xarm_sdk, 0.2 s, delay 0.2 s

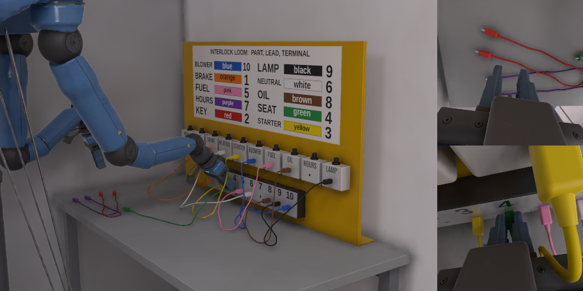R 704 -70 76, 67 0 -75, 0 -100 0, 13. L 371 290 137, 25 -4 -97, -17 -98 0, 24. Base. Camera -448 -1723 596, 55 82 -18, 83 -56 -2
right.set_servo_cartesian([704.4, -70.0, 76.1, -179.8, -41.7, -0.2])
right.set_gripper_position(116)
left.set_servo_cartesian([370.8, 289.9, 136.7, -179.9, -15.0, -10.0])
left.set_gripper_position(221)
base.move(0.0, 0.0, 0.0)

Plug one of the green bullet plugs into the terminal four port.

right.set_servo_cartesian([704.2, -70.4, 75.5, -179.7, -42.9, -0.3])
right.set_gripper_position(0)
left.set_servo_cartesian([374.8, 289.7, 135.2, -180.0, -14.7, -10.0])
base.move(1.4, 0.0, 0.0)
